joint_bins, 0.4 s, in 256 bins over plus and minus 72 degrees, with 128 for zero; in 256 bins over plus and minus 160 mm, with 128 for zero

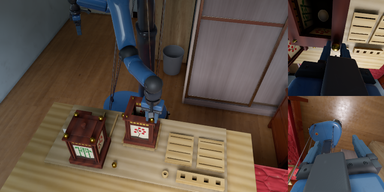R joints 2 -19 128 0 -109 -2, 310 -225 984, 1 0 -100, 0 -100 0, 94. L joints 99 19 90 0 -109 141, 6 675 1004, 1 0 -100, -87 49 -1, 31. Torso joints 827. Base. Camera 202 1395 1940, -15 -67 -72, -98 22 0

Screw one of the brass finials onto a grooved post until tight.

128 128 128 128 128 128 255 128 128 128 128 128 173 0 128 128 128 128
